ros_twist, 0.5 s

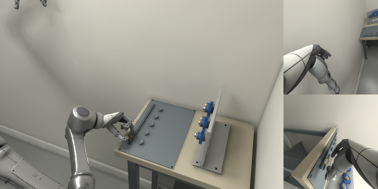R 594 -212 31, 51 -64 -57, 78 63 0, 21, tips 15 25 122, 17 76 124, 7 47 80, -11 44 71. L 396 405 450, 0 0 -100, -100 0 0, 104, tips 9 10 133, 25 -112 135, 6 -113 135, -11 -113 131. Base. Camera 280 -862 758, 40 71 -58, 87 -49 0

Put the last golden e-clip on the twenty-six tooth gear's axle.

right_twist: {linear: {x: 0.005, y: -0.004, z: -0.029}, angular: {x: 0.00, y: 0.00, z: 0.00}}
right_gripper: {position: 0.016}
right_thumb: {thumb_x: 0.000, thumb_y: 0.006, thumb_z: 0.000}
right_index: {index_x: 0.001, index_y: -0.005, index_z: 0.000}
right_middle: {middle_x: 0.000, middle_y: 0.000, middle_z: 0.000}
right_ring: {ring_x: 0.000, ring_y: -0.001, ring_z: 0.000}
left_twist: {linear: {x: 0.000, y: 0.000, z: 0.000}, angular: {x: 0.00, y: 0.00, z: 0.00}}
left_gripper: {position: 0.104}
left_thumb: {thumb_x: 0.000, thumb_y: 0.000, thumb_z: 0.000}
left_index: {index_x: 0.000, index_y: 0.000, index_z: 0.000}
left_middle: {middle_x: 0.000, middle_y: 0.000, middle_z: 0.000}
left_ring: {ring_x: 0.000, ring_y: 0.000, ring_z: 0.000}
cmd_vel: {linear: {x: 0.000, y: 0.000}, angular: {z: 0.000}}
